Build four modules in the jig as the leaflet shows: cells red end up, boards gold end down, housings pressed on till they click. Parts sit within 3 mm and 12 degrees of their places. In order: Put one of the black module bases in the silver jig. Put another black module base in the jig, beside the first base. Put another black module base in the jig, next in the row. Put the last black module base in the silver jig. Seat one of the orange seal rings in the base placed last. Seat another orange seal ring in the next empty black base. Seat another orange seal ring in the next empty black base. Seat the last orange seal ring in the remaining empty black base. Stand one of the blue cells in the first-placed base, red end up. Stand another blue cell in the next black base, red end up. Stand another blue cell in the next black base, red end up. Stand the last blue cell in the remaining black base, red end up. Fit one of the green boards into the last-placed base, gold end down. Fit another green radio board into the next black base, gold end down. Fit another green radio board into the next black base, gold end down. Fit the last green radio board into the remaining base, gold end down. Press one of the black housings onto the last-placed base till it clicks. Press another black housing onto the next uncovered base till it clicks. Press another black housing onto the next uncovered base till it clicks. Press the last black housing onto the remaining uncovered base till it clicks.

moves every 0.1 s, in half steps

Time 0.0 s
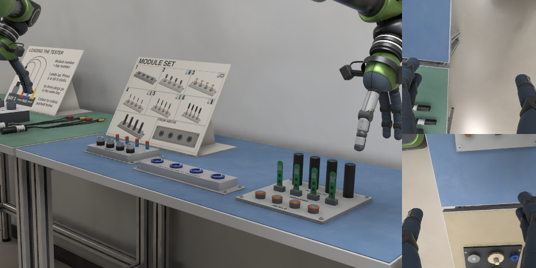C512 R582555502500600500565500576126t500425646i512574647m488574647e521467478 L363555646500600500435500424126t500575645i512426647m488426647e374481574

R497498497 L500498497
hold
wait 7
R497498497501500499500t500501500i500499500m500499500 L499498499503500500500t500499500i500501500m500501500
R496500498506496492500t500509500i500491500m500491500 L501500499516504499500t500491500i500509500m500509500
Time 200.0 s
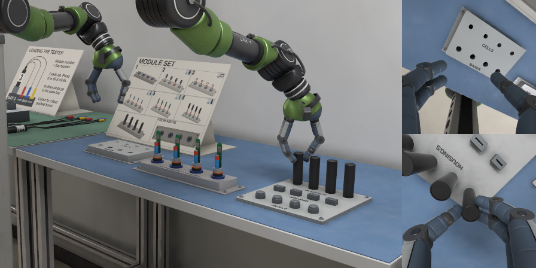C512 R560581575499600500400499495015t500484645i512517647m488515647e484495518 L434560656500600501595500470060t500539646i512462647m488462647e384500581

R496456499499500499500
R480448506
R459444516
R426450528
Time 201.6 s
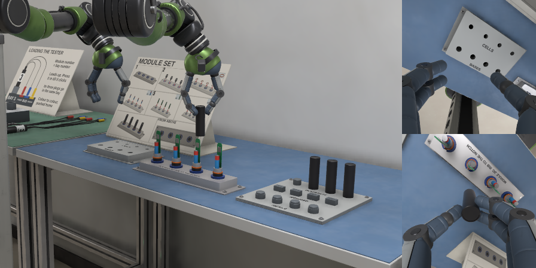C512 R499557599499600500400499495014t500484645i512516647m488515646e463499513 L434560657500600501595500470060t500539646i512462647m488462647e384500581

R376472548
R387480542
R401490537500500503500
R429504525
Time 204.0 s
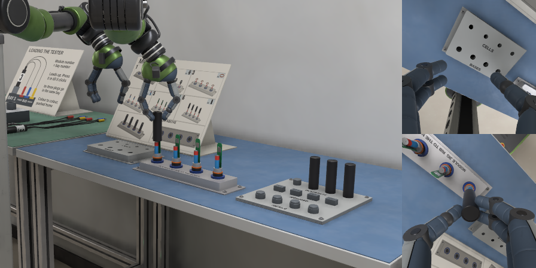C512 R474565609499600497400498495015t500484645i512516647m488515646e459496524 L434560657500600501595500470060t500539646i512462647m488462647e384500581

R500542497i500490496
R500524497t500511496i500489496m500493498
Rt500509497i500491497m500494499
hold
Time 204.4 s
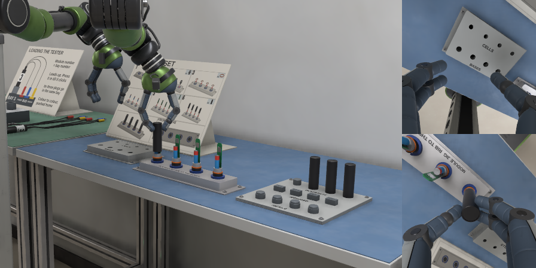C512 R474571609499600497400498495015t500484645i512516647m488515646e459496525 L434560657500600501595500470060t500539646i512462647m488462647e384500581

Rm500494498
hold
hold
R500500497
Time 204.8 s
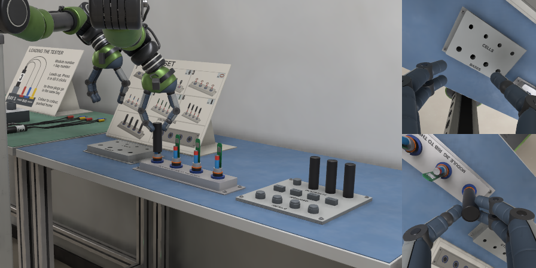C512 R474571609499600497400498495015t500484645i512516647m488515647e459496525 L434560657500600501595500470060t500539646i512462647m488462647e384500581

R499504499
R499506499
hold
R499504499
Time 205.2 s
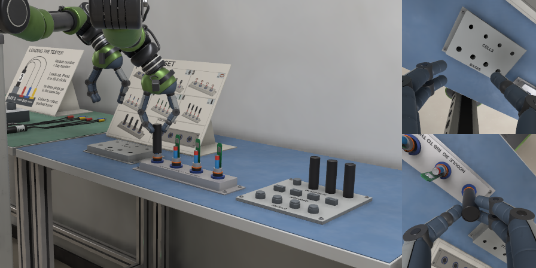C512 R473572609499600497400498495015t500484645i512516647m488515647e459496525 L434560657500600501595500470060t500539646i512462647m488462647e384500581

R500504497
R500506497
R500508497
R500512497i500490496
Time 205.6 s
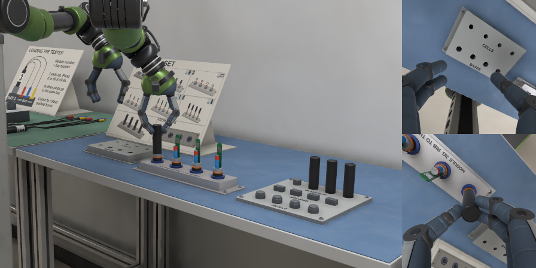C512 R473572609499600497400498495015t500484645i512516647m488515646e459496526 L434560656500600501595500470060t500539646i512462647m488462647e384500581

R500514497t500511496i500489496m500493498
R501494499t500510496
hold
R500488497
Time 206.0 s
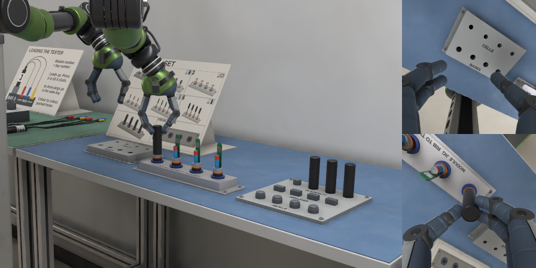C512 R474573609498600497400498495015t500484645i512516647m488515647e459496526 L434560657500600501595500470060t500539646i512462647m488462647e384500581

hold
hold
R500498497
R500496497t500509497i500491496m500494498
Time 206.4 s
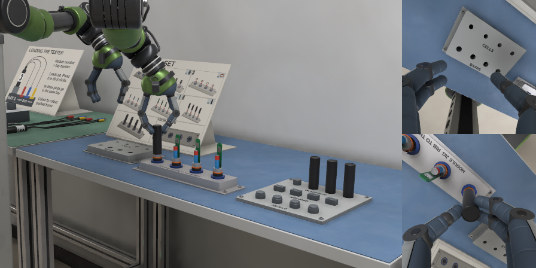C512 R473573609499600497400498495015t500484645i512516647m488515647e459496526 L434560657500600501595500470060t500539646i512462647m488462647e384500581

R500492497
R500490497
R500490497
R500492497
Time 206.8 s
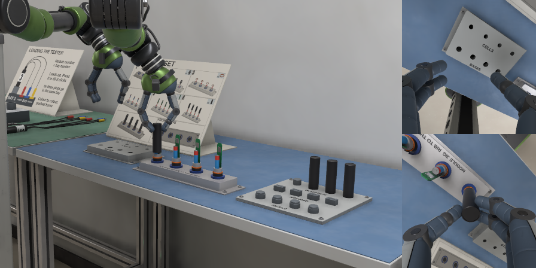C512 R473571609498600497400498495015t500484645i512516646m488515647e459496525 L434560657500600501595500470060t500539646i512462647m488462647e384500581

hold
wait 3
R500500497506502500500
R501500496508502500500
R500502494508500500500
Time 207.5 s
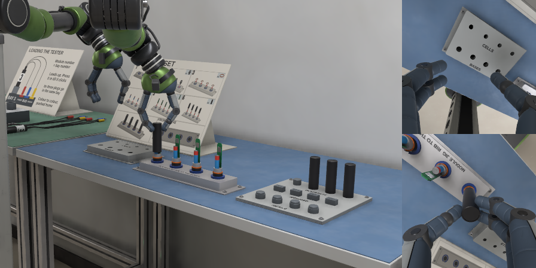C512 R473571609498600499400498496015t500484645i512516646m488515647e459496524 L434560657500600501595500470060t500539646i512462647m488462647e384500581

R501502496506500500500
hold
R500504497
R500504497
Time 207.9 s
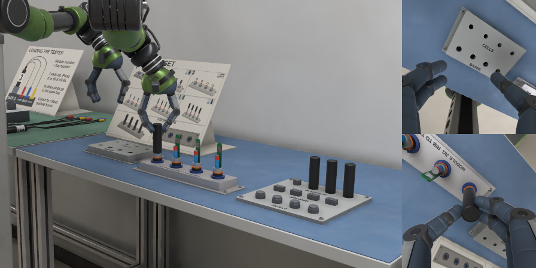C512 R474572609498600502400499496015t500484645i512516646m488515647e459497523 L434560656500600501595500470060t500539646i512462647m488462647e384500581

R500504497
R500506497
R500508497
R500510497
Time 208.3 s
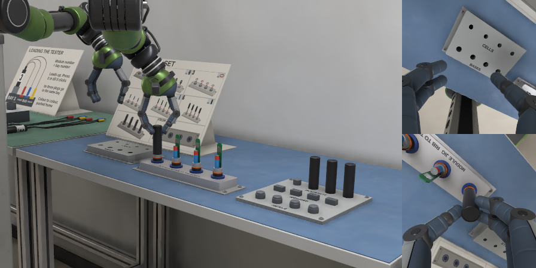C512 R474573609498600501400499496015t500484645i512516646m488515647e459497523 L434560657500600501595500470060t500539646i512462647m488462647e384500581

R500510497
R500510497
R500508497
R500506497
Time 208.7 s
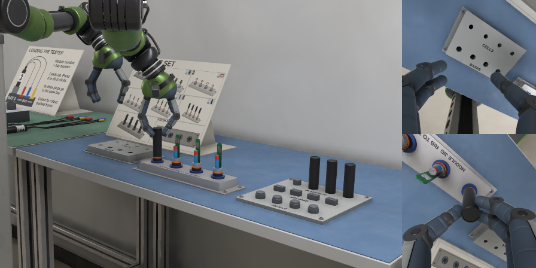C512 R474574609499600502400499496015t500484645i512516646m488515647e459496524 L434560657500600501595500470060t500539646i512462647m488462647e384500581

Rt500510496i500490497m500493497
Rt500511496i500489497m500492497
R500498497t500513495i500488496m500491497
hold
Rt500512495
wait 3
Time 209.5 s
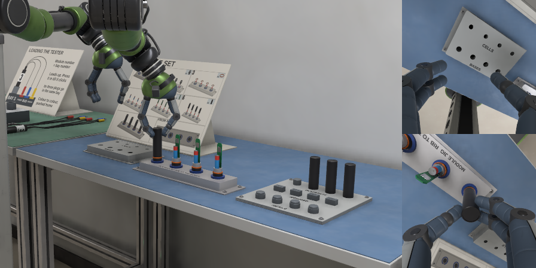C512 R474574609498600501400498496014t500484645i512516646m488515646e459496524 L434560657500600501595500470060t500539646i512462647m488462647e384500581

Rt500508497i500492497m500494498
Rt500502500i500498500m500499500
Rt500499500i500501500m500501500
Rt500498500i500503500m500503500
Rt500497500i500504500m500504500
Rt500495500i500505500m500506500
Rt500495500i500505500
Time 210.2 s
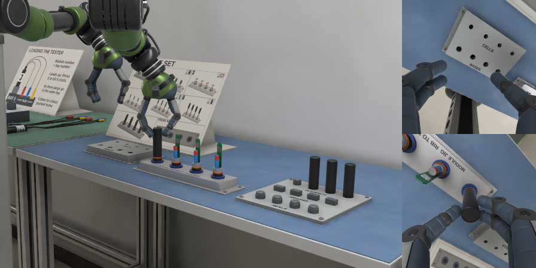C512 R474575609498600501400499496023t500480645i512520647m488519647e459496524 L434560657500600501595500470060t500539646i512462647m488462647e384500581

Rt500496500i500503500
Ri500501500m500502500
hold
R500496497
R500490497
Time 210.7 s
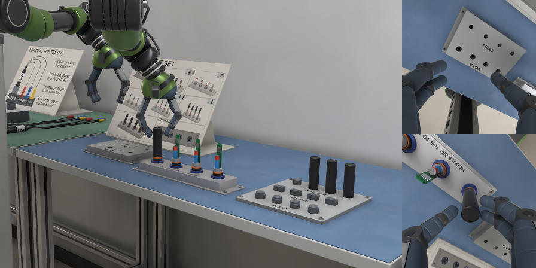C512 R474574609498600501400499496030t500476646i512523647m488523647e459496524 L434560657500600501595500470060t500539646i512462647m488462647e384500581

R500480497
R500468497
R506460494t500498500i500501500m500502500
R521460487
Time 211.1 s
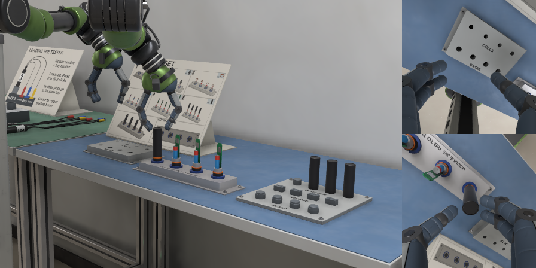C512 R474569609498600502400499496031t500475646i512523647m488524647e459497522 L434560657500600501595500470060t500539646i512462647m488462647e384500581

R545468477m500501500
R575482465i500501500
R599494452
R615502448
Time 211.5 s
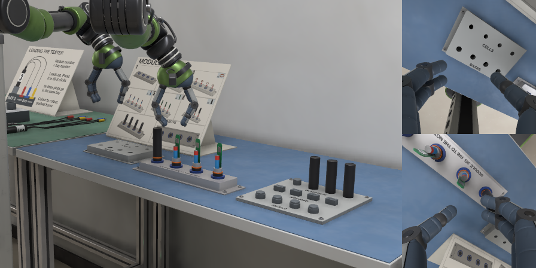C512 R486567603498600501400498496033t500474646i512524647m488524647e461498517 L434560657500600501595500470060t500539646i512462647m488462647e384500581

R622506444
R622508444
R623508442
R622508444500500497500
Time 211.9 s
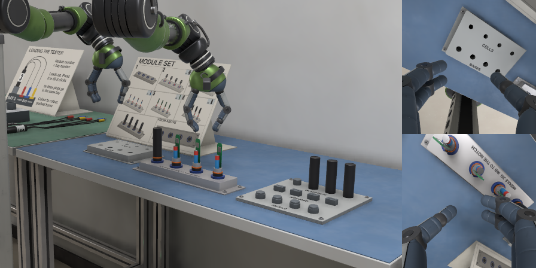C512 R507568594498600501400498496033t500474646i512524647m488524647e464499511 L434560657500600501595500470060t500539646i512462647m488462647e384500581

R623508442
R623508442499500496500
R623508442
R622506444
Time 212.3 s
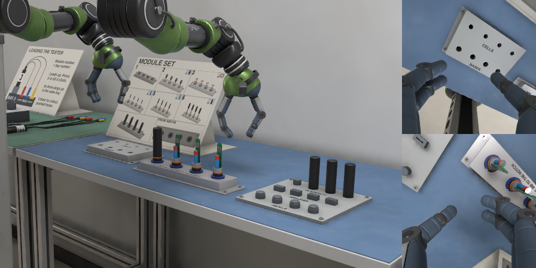C512 R527569585499600501400499496033t500474646i512525647m488524647e468499509 L434560656500600501595500470060t500539646i512462647m488462647e384500581

R622506444
R622506444
R622508444
R622508444
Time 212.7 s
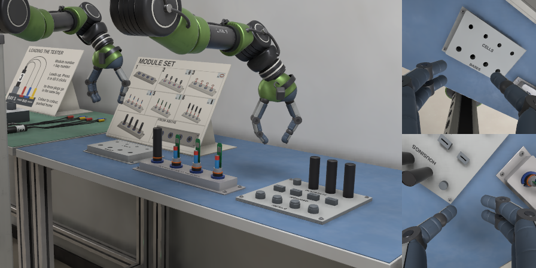C512 R548571576499600501400499496033t500474646i512525647m488524647e474499511 L434560656500600501595500470060t500539646i512462647m488462647e384500581

R617508445499500499500
R608508449
R591510458
R562514469500500497500
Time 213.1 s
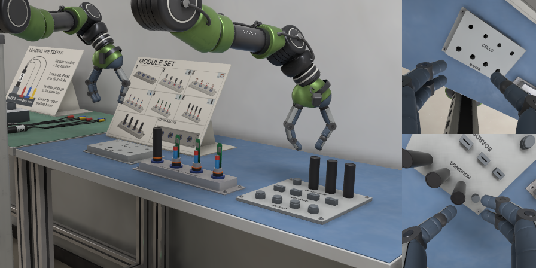C512 R565573568499600500400499496033t500474646i512525647m488524647e483496513 L434560656500600501595500470060t500539646i512462647m488462647e384500581

R535516482
R514510492500500497500
hold
hold
R499500499
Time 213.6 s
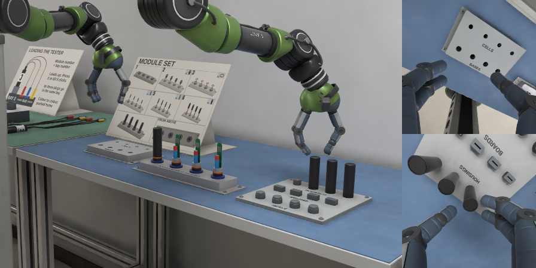C512 R569575567500600500400500496033t500474646i512525647m488524647e485495514 L434560656500600501595500470060t500539646i512462647m488462647e384500581

hold
hold
R500506500
R499518501
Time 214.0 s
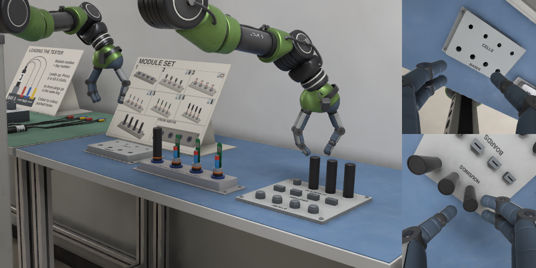C512 R569575567500600500400500496033t500474646i512525647m488524647e486495514 L434560656500600501595500470060t500539646i512462647m488462647e384500581

R499530501
R497534500
R499530499
R499522499
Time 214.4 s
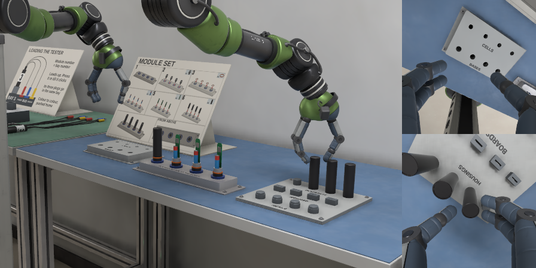C512 R569580567500600500400500496033t500474646i512525647m488524647e487494516 L434560656500600501595500470060t500539646i512462647m488462647e384500581

hold
hold
hold
Rt500502500i500498500m500498500
Rt500505500i500495500m500494500
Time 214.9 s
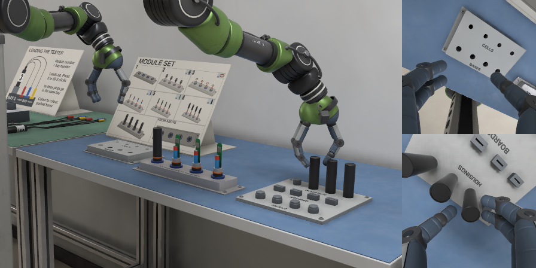C512 R569582567500600500400500496031t500475646i512524647m488524647e488494516 L434560656500600501595500470060t500539646i512462647m488462647e384500581

Rt500505500i500495500
Rt500505500i500495500m500494500
Rt500505500i500495500m500494500
Rt500505500i500495500m500494500
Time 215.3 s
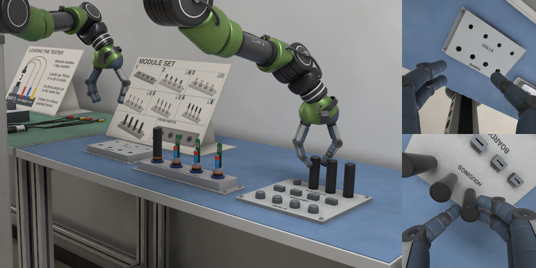C512 R569582567500600500400500496019t500481646i512518647m488517647e488494516 L434560656500600501595500470060t500539646i512462647m488462647e384500581

Rt500505500i500495500m500494500
Rt500500499i500494500m500499500
Rt500505498i500497498m500496498
Rt500510496i500494497m500492497
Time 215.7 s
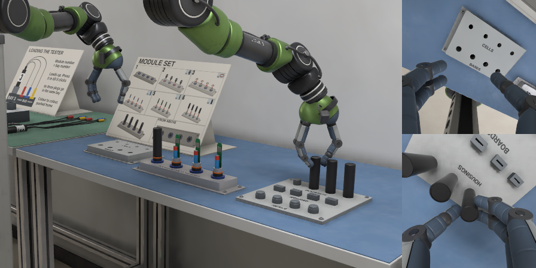C512 R569582567500600500400500496017t500482645i512516647m488515647e488494516 L434560656500600501595500470060t500539646i512462647m488462647e384500581

Rt500512496i500493497m500491497
Rt500510497i500494498m500493498
Ri500493498m500493497
Rt500509497m500492497
Ri500492497
hold
Rt500510496
R499496499
R499490499m500491497
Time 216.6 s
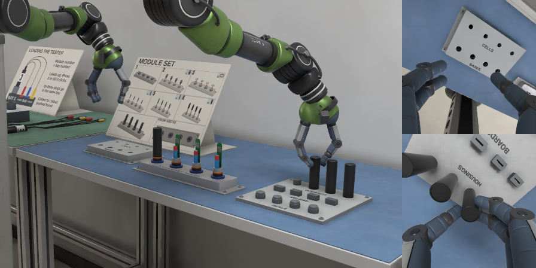C512 R569582567500600500400500496015t500483645i512516647m488515647e488494516 L434560656500600501595500470060t500539646i512462647m488462647e384500581

R499478499t500510496i500491497
R499464499
R492454500t500511496
R473446507m500490496
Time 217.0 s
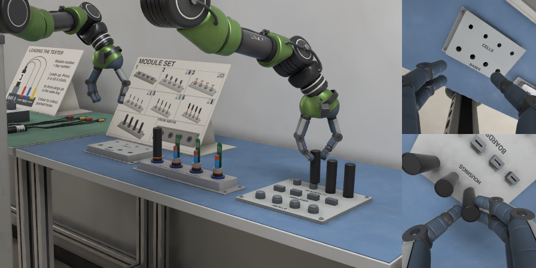C512 R569577567500600500400500496015t500484645i512516647m488515647e486495515 L434560656500600501595500470060t500539646i512462647m488462647e384500581

R446444517i500490496
R414446530
R387454540
R371460544t500512495
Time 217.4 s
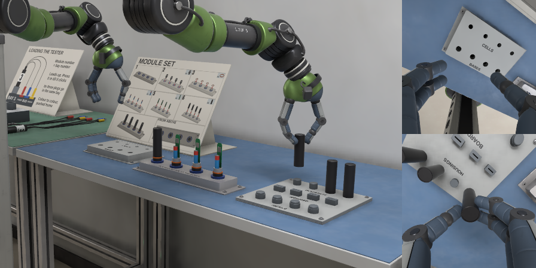C512 R557569571500600500400500496014t500484645i512516646m488515647e478498511 L434560656500600501595500470060t500539646i512462647m488462647e384500581

R367464545
R366466547
R366468547
R366468547
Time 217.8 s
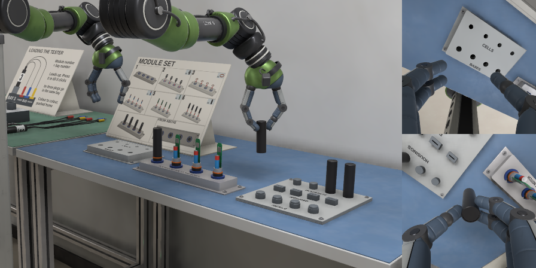C512 R535563579501600500400501496014t500484645i512516646m488515647e468500507 L434560656500600501595500470060t500539646i512462647m488462647e384500581

R366466547
R366466547
R364466548
R364468548
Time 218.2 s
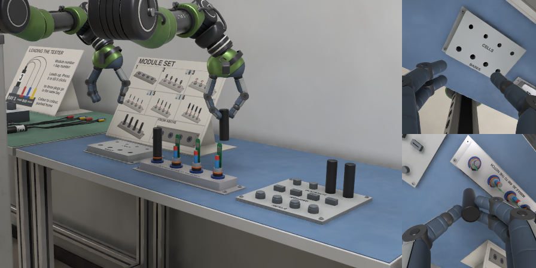C512 R513557587501600500400501496014t500484645i512516646m488515647e464500506 L434560656500600501595500470060t500539646i512462647m488462647e384500581

R367470545
R377478544
R394490538
R425506527
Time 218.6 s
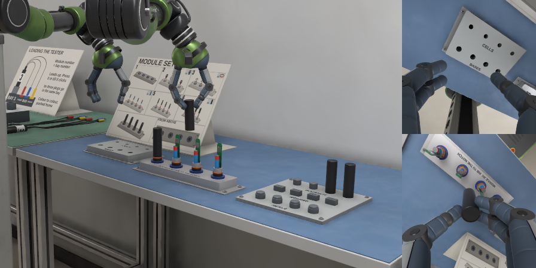C512 R492553595501600500400501496014t500484645i512516646m488515647e461500508 L434560657500600501595500470060t500539646i512462647m488462647e384500581

R455516514
R479514504
hold
hold
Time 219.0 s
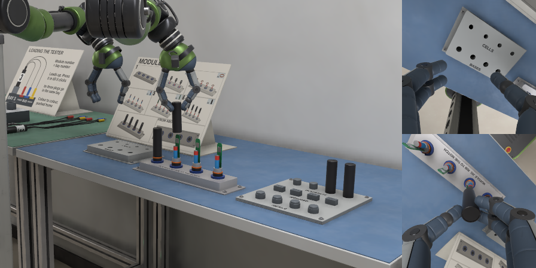C512 R486556597500600500400500496014t500484645i512516646m488515647e461500510 L434560657500600501595500470060t500539646i512462647m488462647e384500581

hold
R501506499500500506500
R504516499501500507500
R503532497
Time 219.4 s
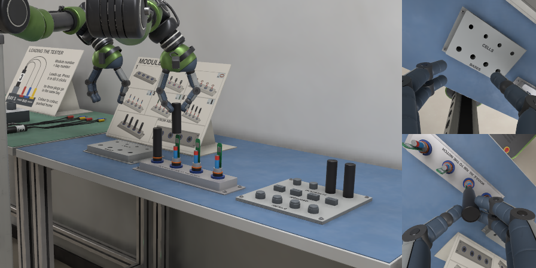C512 R486557597498600500400498496014t500484645i512516646m488515647e461500510 L434560657500600501595500470060t500539646i512462647m488462647e384500581

R503546497
R500558497t500511496i500489496m500489496
R500560497
R500554497
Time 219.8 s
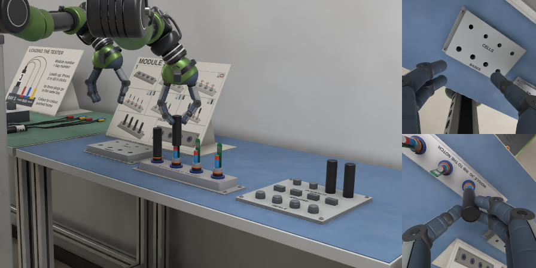C512 R487565597497600500400497496014t500484645i512516646m488515647e461500511 L434560657500600501595500470060t500539646i512462647m488462647e384500581

R500542497
R500526497
hold
hold
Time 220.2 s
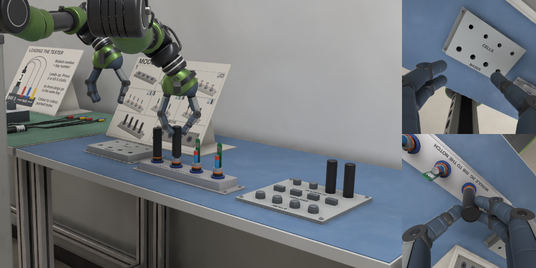C512 R487571597497600500400497496014t500484645i512516646m488515647e461500511 L434560657500600501595500470060t500539646i512462647m488462647e384500581

hold
hold
R499500499
R499502499
R499504499
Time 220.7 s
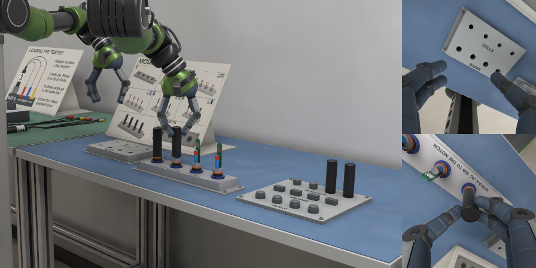C512 R487571597497600500400497496014t500484645i512516646m488515647e461500511 L434560657500600501595500470060t500539646i512462647m488462647e384500581

R500504497
R500504497
R500504497
R500508497
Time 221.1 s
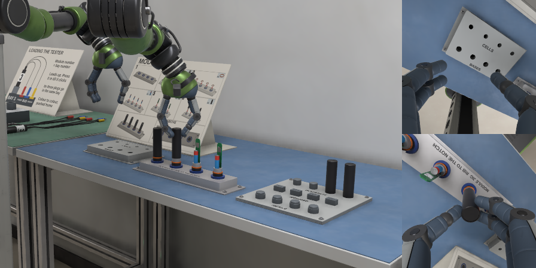C512 R487572597497600501400497496014t500484645i512516646m488515647e461499511 L434560657500600501595500470060t500539646i512462647m488462647e384500581

R500510497
R500512497
R500510497
R499510499
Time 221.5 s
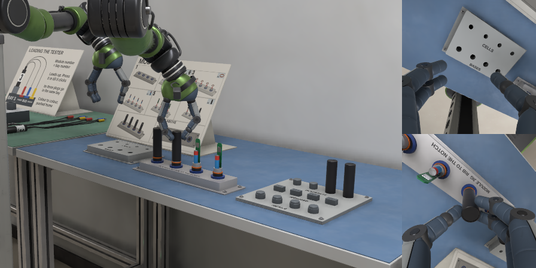C512 R487574597497600500400497496014t500484645i512516646m488515647e461499512 L434560657500600501595500470060t500539646i512462647m488462647e384500581

hold
R499506496
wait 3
R500500497
hold
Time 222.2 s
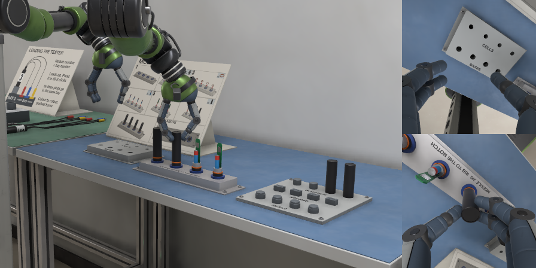C512 R487575597497600501400497496014t500484645i512516646m488515647e461499512 L434560657500600501595500470060t500539646i512462647m488462647e384500581

hold
R500500497
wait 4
Rt500507497i500492497m500492497
Rt500502499i500498499m500498499
Rt500499500i500501500m500501500
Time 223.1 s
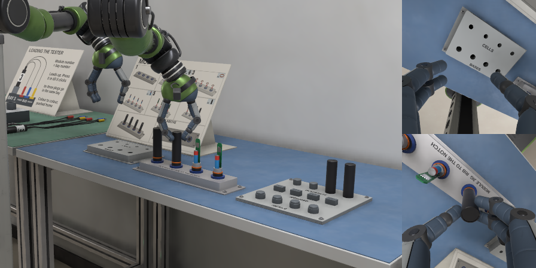C512 R487575597497600501400497496016t500483645i512516646m488515647e461499512 L434560657500600501595500470060t500539646i512462647m488462647e384500581

Rt500498500i500503500m500503500
Rt500497500i500503500m500503500
Rt500496500i500504500m500505500
Rt500495500i500505500m500506500
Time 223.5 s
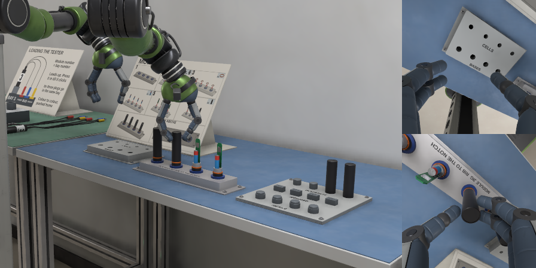C512 R487575597497600500400497496023t500479645i512520646m488519647e461499512 L434560657500600501595500470060t500539646i512462647m488462647e384500581

hold
Ri500502500
hold
R499496499
R500492497t500500501
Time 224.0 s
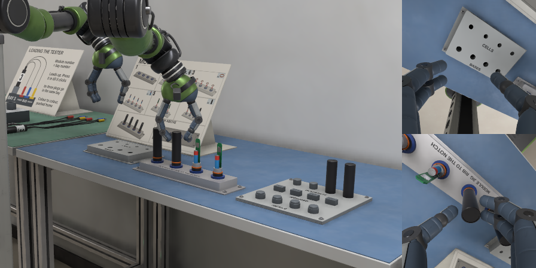C512 R487575597497600501400497496030t500476645i512523646m488523647e461499512 L434560657500600501595500470060t500539646i512462647m488462647e384500581

R500486497
R500474497
R504464496t500498500i500502500m500502500
R521460487
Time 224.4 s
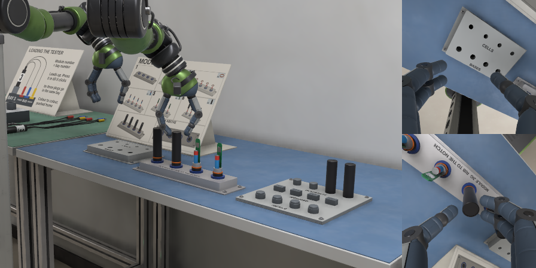C512 R487570597497600501400497496031t500475646i512523646m488524647e461500511 L434560657500600501595500470060t500539646i512462647m488462647e384500581

R545466477m500501500
R578480465
R603494456
R620504448
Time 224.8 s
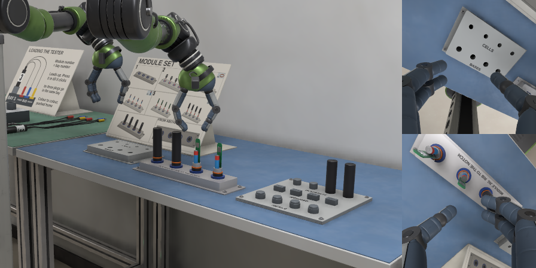C512 R500567591497600500400497496033t500474646i512525646m488525647e462500508 L434560657500600501595500470060t500539646i512462647m488462647e384500581

R626506445499500499500
R629506445
R629508445500500497500
R630508444
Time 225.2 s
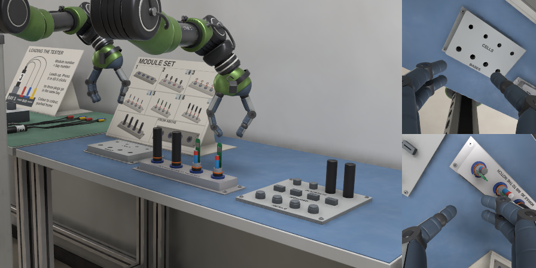C512 R521569583497600500400497496033t500474646i512525646m488525647e465500506 L434560657500600501595500470060t500539646i512462647m488462647e384500581

R630508444
R630508444499500496500
R630508444
R627508444
